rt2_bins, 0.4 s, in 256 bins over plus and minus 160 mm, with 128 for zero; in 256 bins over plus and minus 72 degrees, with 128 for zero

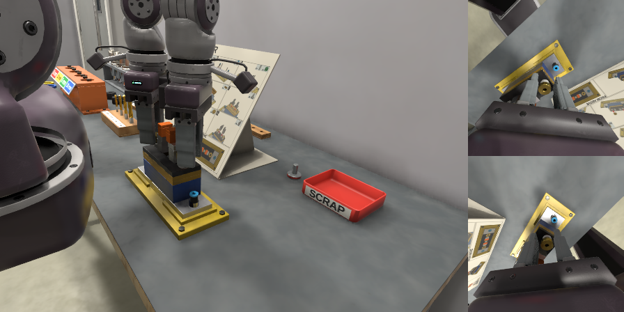R 306 -54 113, -1 1 -100, -71 -70 0, 33. L 289 67 113, 0 1 -100, 70 71 0, 32. Base. Camera 90 -442 317, 57 71 -42, 80 -60 6

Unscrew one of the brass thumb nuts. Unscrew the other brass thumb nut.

0 123 126 128 128 128 62 150 133 130 128 128 128 62 155 128 128 128
